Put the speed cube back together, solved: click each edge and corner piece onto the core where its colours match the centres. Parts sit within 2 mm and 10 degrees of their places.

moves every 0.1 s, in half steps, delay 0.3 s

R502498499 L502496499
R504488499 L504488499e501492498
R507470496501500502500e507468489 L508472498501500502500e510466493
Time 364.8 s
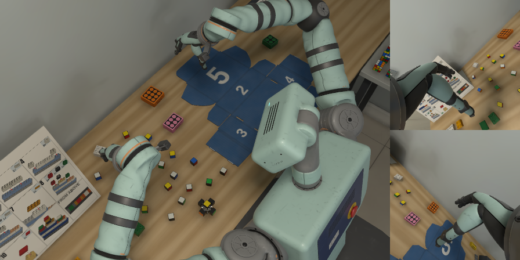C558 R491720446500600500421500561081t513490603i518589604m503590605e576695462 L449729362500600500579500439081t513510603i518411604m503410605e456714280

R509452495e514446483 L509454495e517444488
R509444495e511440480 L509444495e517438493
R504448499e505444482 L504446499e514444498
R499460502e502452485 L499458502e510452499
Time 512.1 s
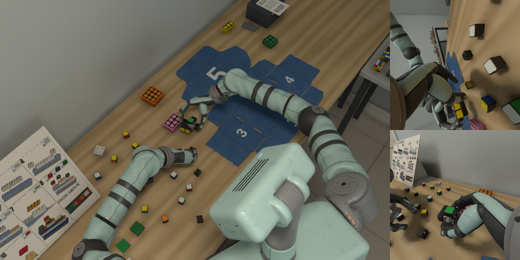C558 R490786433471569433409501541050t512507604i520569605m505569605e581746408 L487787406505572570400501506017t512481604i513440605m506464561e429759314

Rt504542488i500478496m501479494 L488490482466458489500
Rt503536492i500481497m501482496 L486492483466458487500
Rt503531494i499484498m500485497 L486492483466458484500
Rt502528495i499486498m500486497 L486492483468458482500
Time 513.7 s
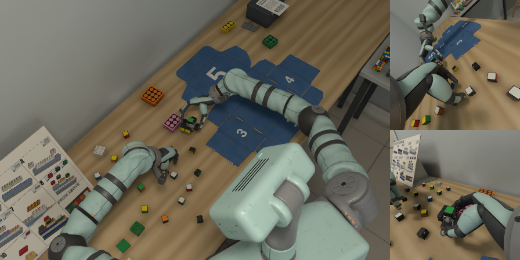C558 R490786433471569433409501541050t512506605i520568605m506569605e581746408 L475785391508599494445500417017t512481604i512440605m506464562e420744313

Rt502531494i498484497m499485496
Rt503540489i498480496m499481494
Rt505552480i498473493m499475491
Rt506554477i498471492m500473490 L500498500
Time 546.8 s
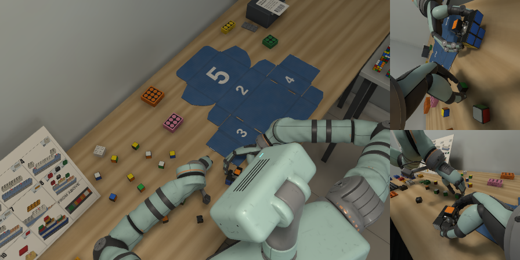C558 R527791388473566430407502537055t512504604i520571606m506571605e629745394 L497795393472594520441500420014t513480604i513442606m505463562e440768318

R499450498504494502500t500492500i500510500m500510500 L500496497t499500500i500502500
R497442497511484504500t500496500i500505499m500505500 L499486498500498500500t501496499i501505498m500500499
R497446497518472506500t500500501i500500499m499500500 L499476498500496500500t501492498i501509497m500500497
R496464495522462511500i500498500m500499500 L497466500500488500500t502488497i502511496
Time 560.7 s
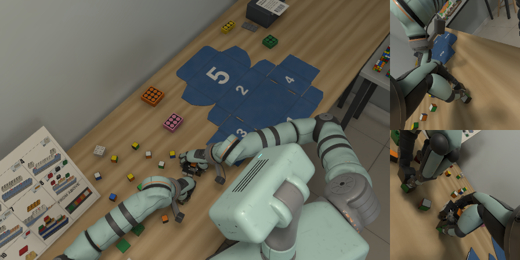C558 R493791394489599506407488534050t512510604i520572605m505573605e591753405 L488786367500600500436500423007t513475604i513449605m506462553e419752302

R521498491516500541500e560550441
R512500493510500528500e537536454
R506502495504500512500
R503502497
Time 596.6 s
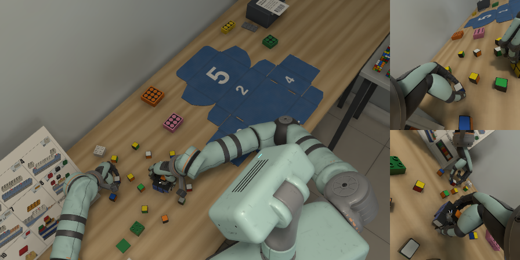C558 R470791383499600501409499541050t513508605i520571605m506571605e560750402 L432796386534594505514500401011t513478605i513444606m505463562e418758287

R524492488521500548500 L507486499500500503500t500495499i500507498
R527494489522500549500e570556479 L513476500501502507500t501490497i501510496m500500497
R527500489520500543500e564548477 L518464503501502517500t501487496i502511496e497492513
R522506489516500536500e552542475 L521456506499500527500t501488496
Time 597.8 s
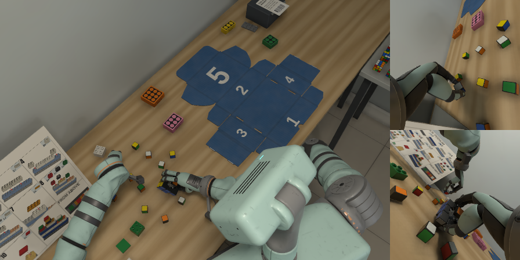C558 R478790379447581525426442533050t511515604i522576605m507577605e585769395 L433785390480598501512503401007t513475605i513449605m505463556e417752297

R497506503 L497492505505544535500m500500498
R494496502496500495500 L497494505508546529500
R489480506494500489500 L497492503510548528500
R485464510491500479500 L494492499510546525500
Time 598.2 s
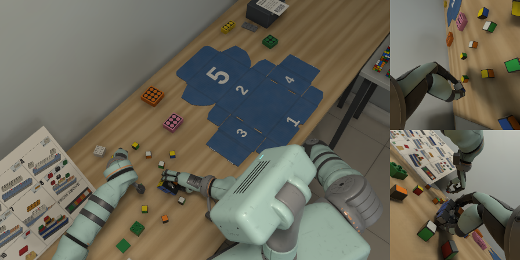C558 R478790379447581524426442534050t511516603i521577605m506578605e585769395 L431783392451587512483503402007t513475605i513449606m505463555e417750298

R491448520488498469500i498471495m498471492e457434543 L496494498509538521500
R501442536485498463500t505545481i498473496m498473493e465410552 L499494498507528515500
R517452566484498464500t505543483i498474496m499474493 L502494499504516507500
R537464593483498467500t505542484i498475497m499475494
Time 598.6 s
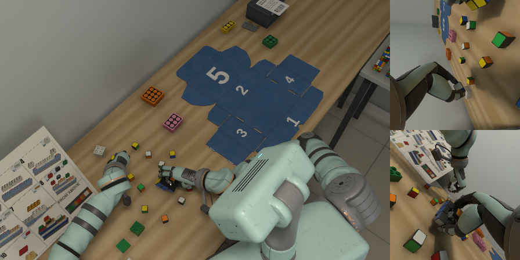C558 R475786381458589519419454537050t512512604i520574605m506574605e580766398 L430782393443574536449503414007t513475605i513449606m505463553e413747292

R546478607485498469500
R546490607486498470500t504541485i498476497
R537498586490498475500
R527502558493500482500t504543483
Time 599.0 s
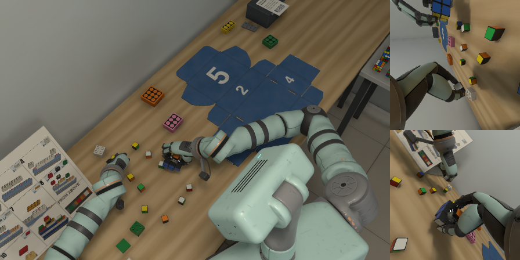C558 R481777398483598508410481539050t512512604i521574605m506574605e579745408 L430782394443570544441502420007t513475605i513449606m505463553e412745289

R514502530495500491500
hold
Rt505544482i498475496
R503498497
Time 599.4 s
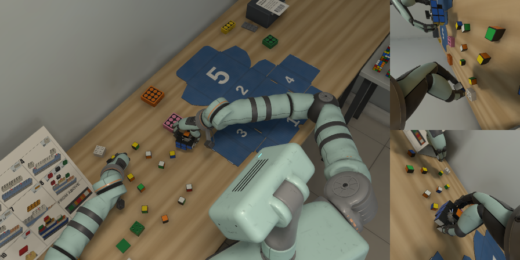C558 R488778415499600500408499539050t511511604i520573605m506574605e584734412 L430782394443570543441502419007t513475605i513449606m505463553e412745289

R503500495
R502510477500502500500t505543483
R502522455t503534490i498481498m500481496
R503534433501504502500t501512499i499494500m500493500
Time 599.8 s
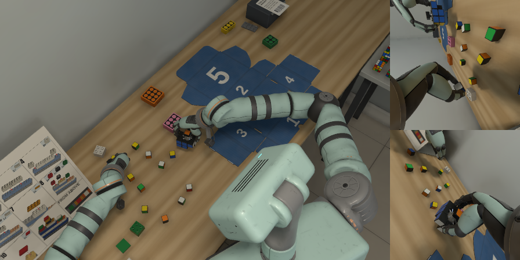C558 R489778415500600500408500539050t511511604i520573605m506574605e585734412 L430782394443570543441502419007t513475605i513449606m505463553e412745289

R503544425501506502500t500499500i500501500m500501500
R504542445t500499500i500502500
R502532470t500499500i500502500m500502500
R503520487t500499500i500502500m500502500
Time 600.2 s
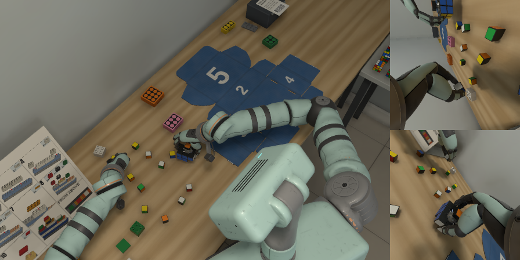C558 R489784404499600501409499541052t511510604i520573605m506574606e584738411 L430782394443570543441502419007t513475605i513449606m505463553e412745289

R502510496t501496499i500505500m500506500
R502504499t501489499i500509500m500509500
Rt501491500i500507500m500507500
Rt501495501i500502500m499502500
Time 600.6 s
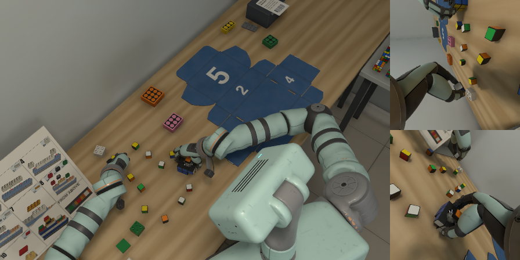C558 R489791398499600501409499542057t511507604i520576605m506577606e583744409 L430782394443570543441502419007t513475605i513449606m505463553e412745289

Rt501500501i500498500m499498500
Ri500496500m500496500
Ri500496500m500496500
Rt500501500i500497500m500496500
R502496499497500503500
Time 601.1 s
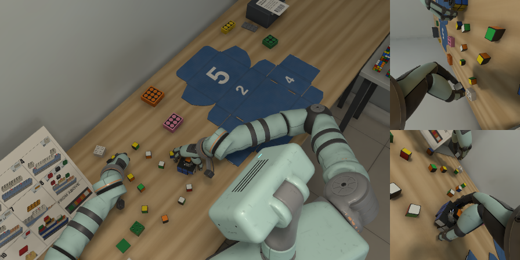C558 R489792398499600501409499542071t512499605i520582606m505583606e583745409 L430782394443570543441502419007t513475605i513449606m505463553e412745289

R503496500488500504500
R504498502475498510500
R504500505464498516500
R505500509457498520500
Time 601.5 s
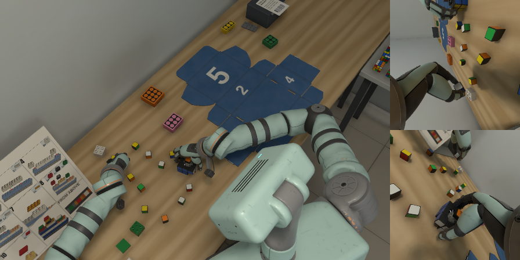C558 R489791398498600498409499542066t513500605i520579605m505579606e583745409 L430782394443570543441502419007t513475605i513449606m505463553e412745289

R504500507451498522500
R504500507451498522500
R502500509454498522500t500503500i500496500m500496500
R504500507458498518500t500509500i500491500m500490500
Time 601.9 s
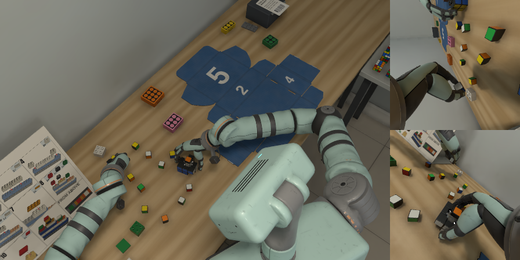C558 R489792399487594469409500540066t513500605i520579605m505578606e590746408 L430782394443570543441502419007t513475605i513449606m505463553e412745289

R504500505467498514500t500511500i500489500m500488500
R502500499480500511500t500510500i500489500m500489500
R500498497491500505500t500504500i500499500m500498499 L512498498499500498500
Rt502525497i499490499m500490497 L534500498494500492500
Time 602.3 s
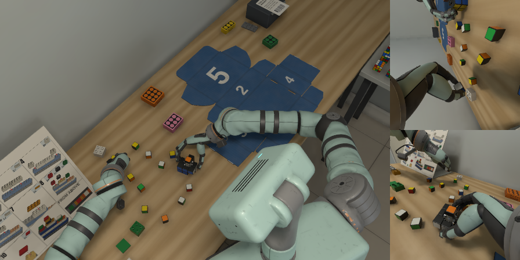C558 R489792400475576440408500539055t513505605i520573606m505573606e594751406 L430782394443570543441502419007t513475605i513449606m505463553e412745289

R502496499t504544488i498481497m499481494 L561502499491500486500
R502492499t505551481i498475495m499476492 L592504499488500482500
R503480500 L617506501486500483500
R509462505500504500500t505550479i498472493m500473490 L621510500490500488500
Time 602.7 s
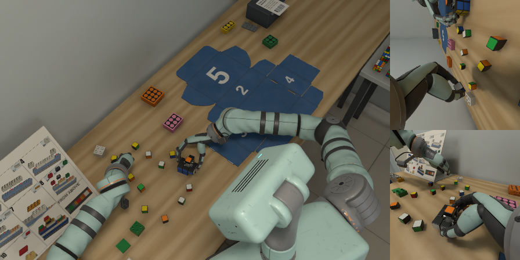C558 R489792400473571435408500539052t513506605i520570606m505570605e594754404 L435783393446574541441502419007t513475605i513449606m505463553e413745291

R521452519500512500500 L622510498
R541452544500524500500m499473491 L623512495503500503500
R555460558500532500500t504548482i497474494m498474492 L621514497509500511500
R550470552500528500500t504544485i497477495m499477493 L618516496512502518500
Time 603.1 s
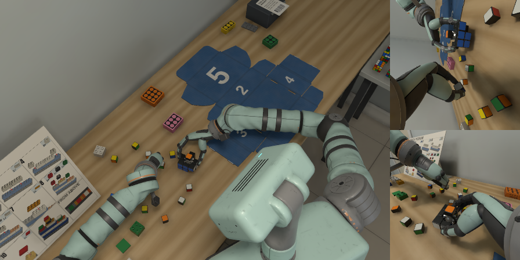C558 R490787401471571436409500541050t513508605i521570605m506570605e596752405 L460785394455582535441502419007t513475605i513449606m505463553e418752302

R529486533500520500500t504539489i497480497m500479495 L606520497515502521500e579548546
R495508504500510500500t503534492i498482498m500482496 L576528498514504520500e561532530
R470522483t503531493i498484498m499483496 L546534496509504514500t501492498i501507498e538522515
R465524479t503530494m499483496 L522530495503502507500t500499500i500501500
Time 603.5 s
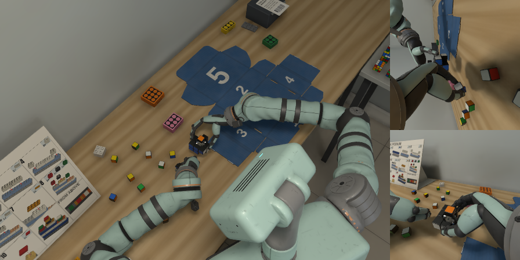C558 R500779413458571443419500559050t512508605i521570605m505570605e607744406 L486789394447574540441501420007t513475605i513449606m505463553e433765314

R473518483t503534492i498482497m500482495 L509522495t500501500i500499500
R486508489t504544485i498476495m500476493 L506512495500502500500t500502500i500499500
Rt505550480i498473493m499474491 L505502493t500502500i500498500
R499498496t505551479m499473491 L503492495t500502500i500498500
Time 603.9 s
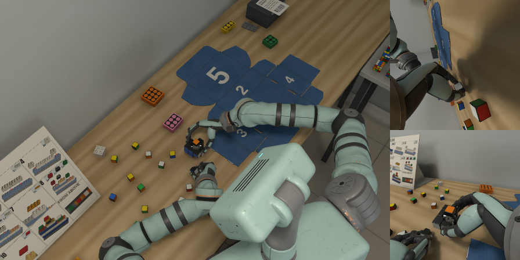C558 R495784411457571444421500561051t513507605i520570606m505570605e605746406 L495796394441567545439500420008t513476605i513448606m505463553e443771319

L502482493t500506500i500492500m500500502
Rt505550480i498474494m500474491 L504464489499500496500t500505500m500500504
Rt505547482i498475494m499475492 L503452485500500487500t500503500m500502505
Rt504543487i498478496m499478494 L495458481499498473500m500501506
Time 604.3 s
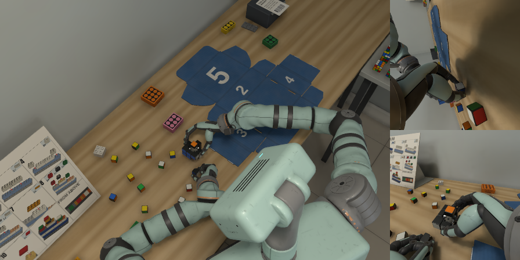C558 R494785410457571444421500561050t513508605i520570605m505570605e603747406 L496796393441567546439500421011t513478605i513446606m505463553e444771318

Rt503537490i498481497m499481495 L483470475494496458500m500500505
Rt502533493i498484498m499483496 L474478472492496449500m500499504e449488454
Rt502531494i498485498m499484497 L472482472490496446500m500500502
Rt502530494m500485497 L469486471483498447500m500500501
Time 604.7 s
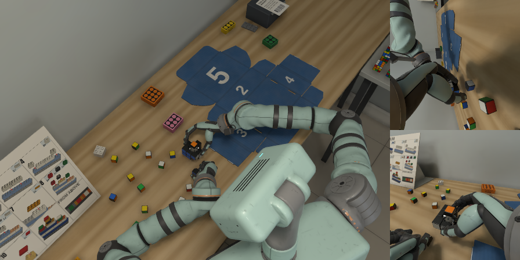C558 R494785410457571444421500561050t513507605i520570605m505570605e603747406 L496788390452576544440508420018t513482605i513439606m505464559e442771316

Rt503535492i499483498m500483496 L469488471478500451500
Rt504546485i498477496m500477493 L470490473471502454500
Rt505551480i498474494m499474491 L471494474466502458500
Rt506553477i498470492m499471490 L473496476461498462500
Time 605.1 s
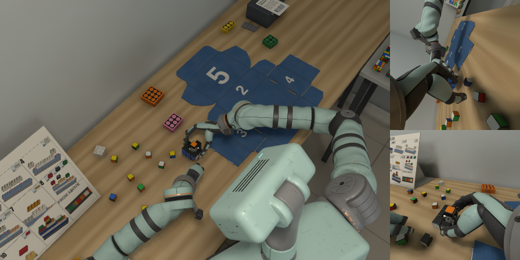C558 R493785410457571444421500561051t513507605i520570605m505570605e603747406 L491786383486593534448522417018t513482605i513439606m505464562e431768305

L474498477457496466500
L475500479458496470500
Rt505551480i497472493m499472491 L479500481465498477500
Rt504546484i497475494m499475492 L486498483479498486500
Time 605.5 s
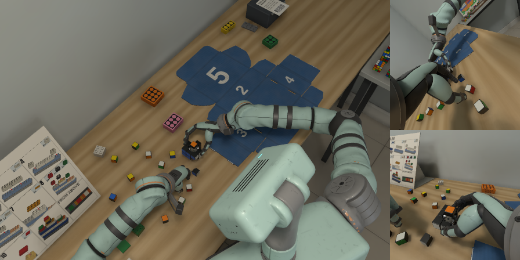C558 R493785410457571444421500561050t513507605i521569605m505570605e603747406 L485785377516598507455514412018t513482605i513439606m505464562e422760298

Rt503539489i497479496m500479494 L493498488491500495500
Rt502533493i498483498m500482496 L496498493496500498500
Rt502528495i499485498m500484497 L498498494
Rt502526495i499486498m499486497
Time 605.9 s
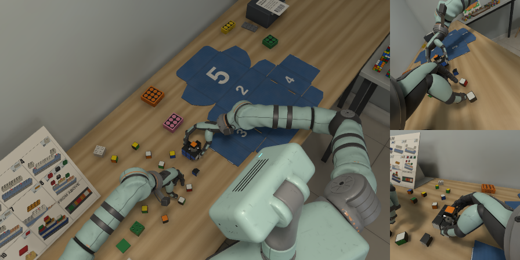C558 R493785410457571444421500561050t513507605i520569605m505569605e603747406 L482785373531594487458501409018t513482605i513439606m505464562e418754297

Rt502529495i499485498m500485497
Rt503540489i498479496m499479494
Rt505553479i497472493m499472490
Rt506554478i497471493
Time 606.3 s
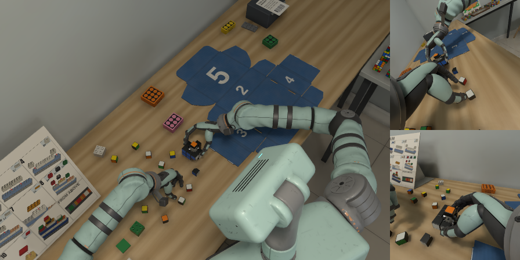C558 R493785410457571444421500561051t513506604i520569605m505570606e603747406 L481786372531594486458500409018t513482605i513439606m505464562e417753296

Rt506554477m499472490
R500496497
Rt506552479i498473493m500473490 L500498497
Rt505548483i498475494m500475492
Rt504542488i498478496m500478494
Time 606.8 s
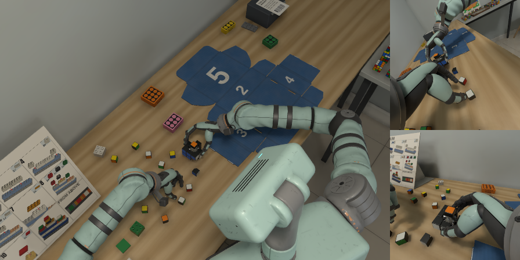C558 R493785410457571444421500561050t512507604i520569605m505569606e603747406 L481786372531594486458500409018t513482605i513439606m505464562e417753296

R500498497t503536491i498482497m499481495
Rt502530494i499485498m500484496
R501504492501500502500t502527496i499486499m500486497 L503508495
R502514483503502500500t502529495i499486498m500485496 L508520488
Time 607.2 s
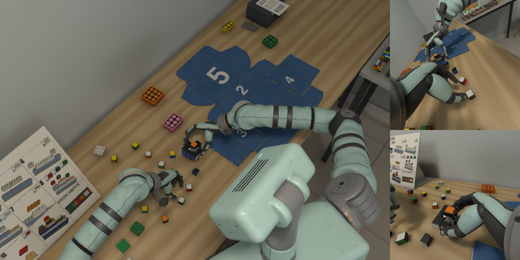C558 R493785410457571444421500561050t513507605i520569605m505569606e603747406 L481786372531594486458500409018t513482605i513439606m505464562e417753296

R503520475t503540489i499480496m499480494 L510530484
R505522468t505552480i498474493m499474491 L510538484t500497500i500504500
R505516468t506554478i498473493m499473490 L508534488t500494500i500507500
R503508472501500502500t506555477i497472493m499472490 L503522495t500494500i500507500
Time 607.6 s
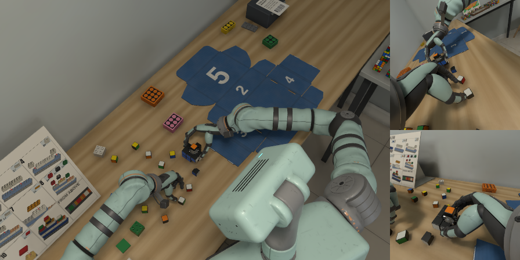C558 R493787408456571445421500562051t512506604i520569606m505569606e603749405 L482788371531594486458500409018t513482605i513439606m505464562e418755295

R502502477506500501500 L502510499t500494500i500508500
R502496483511500501500t506552479i497474493m500473490 L502502499t500495500i500508500
R503490482525498503500t505547483i498476494m500476492 Lt500495500i501508500
R502484477539498504500t504541488i499480496m500479494 Lt500496499i501506498
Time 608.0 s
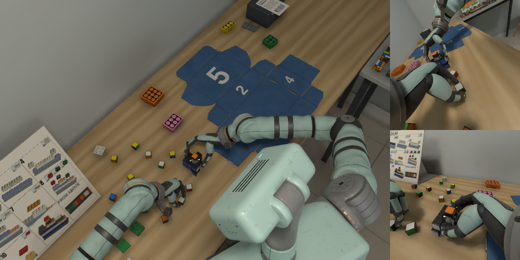C558 R494791402456572446421499562050t512506604i520568605m505569606e605752403 L483796369531594486457500409011t513478605i513444606m505464562e419759292

R503482472549500504500t503536492i499482497m499482495 L502490499501502504500t501492497i502509496m500500498
R502482470555500504500t502532494i499484498m500484496 L504478502504502507500t501488496i502513495m500500497
R503484469556500506500t501530494i499485498m500485496 L498462510509502514500t501487496i502511496
R503486469558500507500t501532494i499484498m500484496 L487454519515504524500m500500497
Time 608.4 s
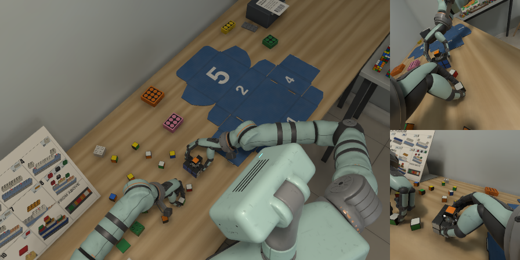C558 R494790399455580460421486560050t513506604i519569605m505569606e607755401 L483796369531594486458500409007t513476605i513448607m505464562e420759292

R503490469556500506500t502540489i499480496m500480494 L473462527519508536500t501488497m500500497
R503494469552500504500t504553479i498473493m500473490 L461474534524510545500t501489497
R501498476540498501500t505554478i498472493 L455482537526510548500
R499498483522498498500t505554477m499472490 L454486535528508547500m500500497
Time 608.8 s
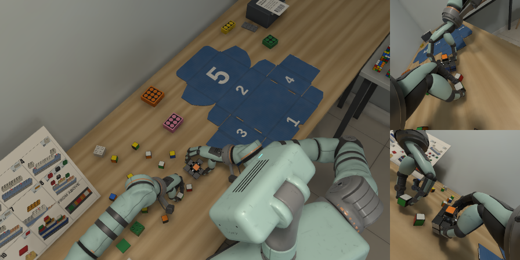C558 R495787394451587496423459548051t513506604i520569605m505569606e608766393 L482790371520598491455501411006t513475605i514449606m505464559e418755296

R498500491510500497500t506553478 L468490524519506533500
Rt505551481i497474494m498474491
Rt505546485i497477495m498476492
R502500499t504540489i497481496m498479494 Lt502488497m500499498
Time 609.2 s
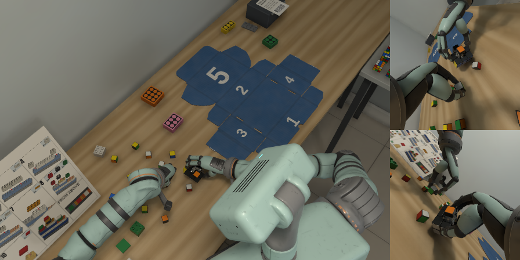C558 R495786390450584521423446534050t512507604i521568605m507569606e607774387 L471786380485598510449501414006t513475605i514449606m506464556e417750301

Rt503533494i497485498m498483496 L500498500501500502500
R503506497t503526496i498488499m499486497 L484496513511504517500
R506514498t503525496m499487497 L466496528523508535500
R509522498497502500500t503531494i499484498m499484496e508502494 L454496535531510544500
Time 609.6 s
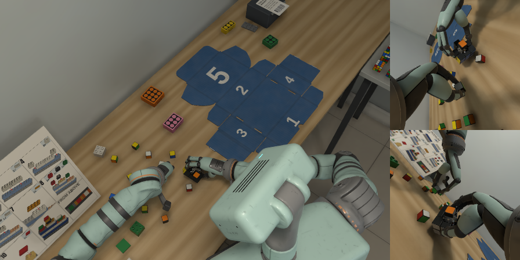C558 R495786389450584523423446533050t512506604i521569605m506569606e607774387 L469785381479597513448500415006t513475605i514449606m506463554e417750301

R507526496t504542487i498475495m499475492 L452498536532510546500
R504526499t505550479i497468492m499468489 L458500531527508540500
R503528500t506548478i497466492 L469500522521506529500
R503528500497502497500 L483498514513502516500
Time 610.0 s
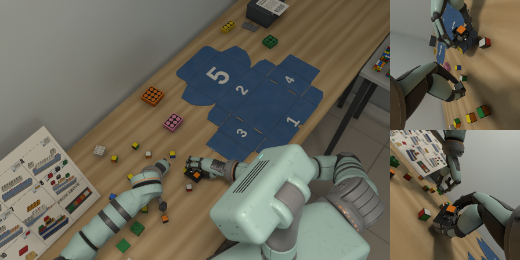C558 R496787389450583523424445534051t513509604i520573605m505573606e608774386 L462785387460587529443501418007t513475605i514449606m506462553e418751301

hold
R498520501 L500498503501500502500
R497514503496500495500
R495504504493500495500
